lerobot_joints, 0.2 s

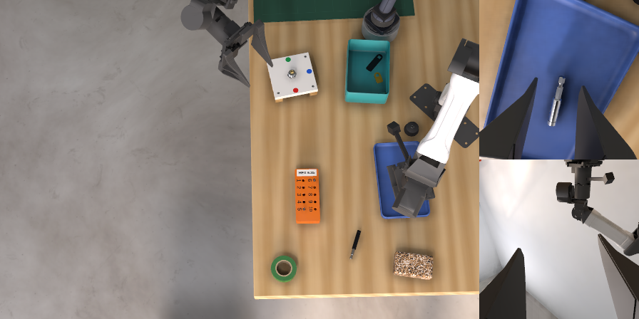R joints 16 9 104 16 16 -40, 405 -39 208, -6 98 -17, -100 -6 -5, 75. L joints -22 6 123 61 84 39, 264 333 32, -12 -15 -98, -87 49 3, 42. Camera 866 568 1627, -19 -31 -93, -75 65 -7
{"right_j1.pos": 16.0, "right_j2.pos": 8.6, "right_j3.pos": 104.0, "right_j4.pos": 16.0, "right_j5.pos": 16.1, "right_j6.pos": -40.3, "right_grip.pos": 100, "left_j1.pos": -21.6, "left_j2.pos": 5.5, "left_j3.pos": 122.6, "left_j4.pos": 61.4, "left_j5.pos": 84.2, "left_j6.pos": 38.7, "left_grip.pos": 56}

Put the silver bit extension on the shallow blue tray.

{"right_j1.pos": 16.0, "right_j2.pos": 8.6, "right_j3.pos": 104.0, "right_j4.pos": 16.0, "right_j5.pos": 16.1, "right_j6.pos": -40.3, "right_grip.pos": 100, "left_j1.pos": -23.2, "left_j2.pos": 6.6, "left_j3.pos": 114.6, "left_j4.pos": 69.9, "left_j5.pos": 82.7, "left_j6.pos": 36.9, "left_grip.pos": 87}
